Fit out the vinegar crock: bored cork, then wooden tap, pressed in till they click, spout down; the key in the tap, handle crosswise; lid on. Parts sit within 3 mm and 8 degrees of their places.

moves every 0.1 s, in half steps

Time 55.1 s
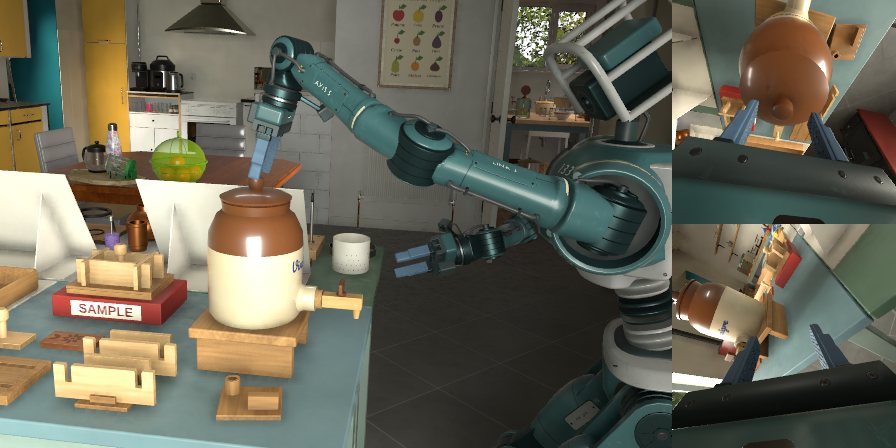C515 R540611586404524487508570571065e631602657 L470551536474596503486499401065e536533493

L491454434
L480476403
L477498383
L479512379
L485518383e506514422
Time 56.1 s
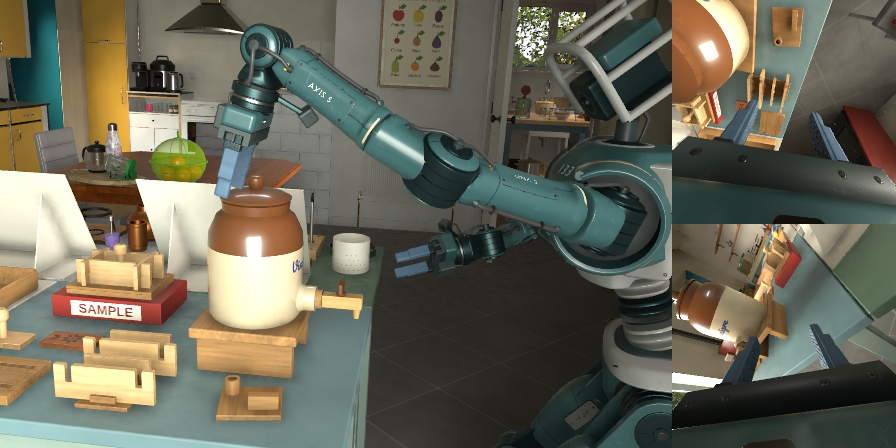C515 R540611586404524487508570571065e631602657 L464550487474596503486499401065e540536464

hold
hold
hold
hold
hold
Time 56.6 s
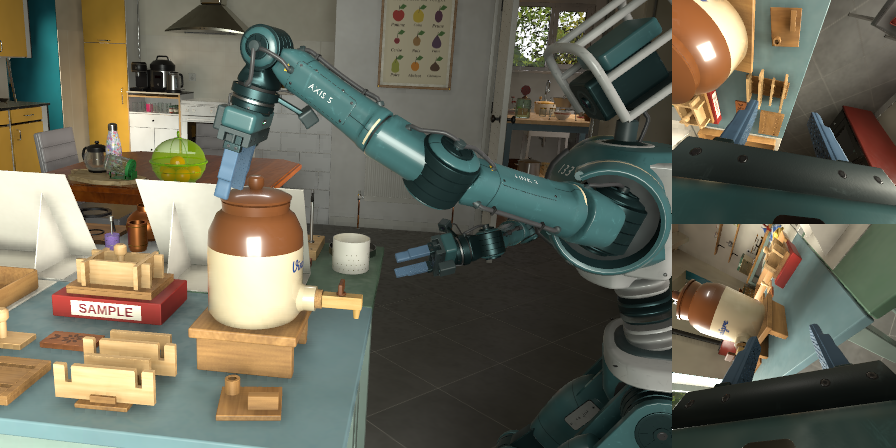C515 R540611586404524487508570571065e631602657 L464550486474596502486499401065e540536464

hold
hold
hold
hold
hold
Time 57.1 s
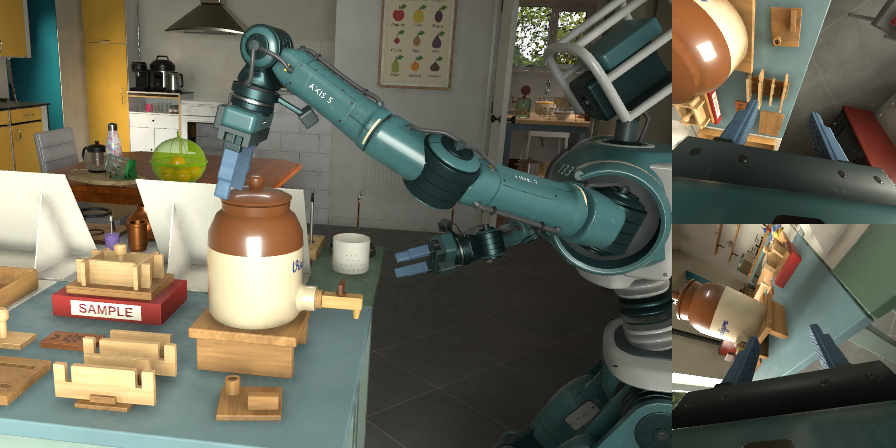C515 R540611586404524487508570571065e631602657 L464550486474596502486499401065e540536464

done
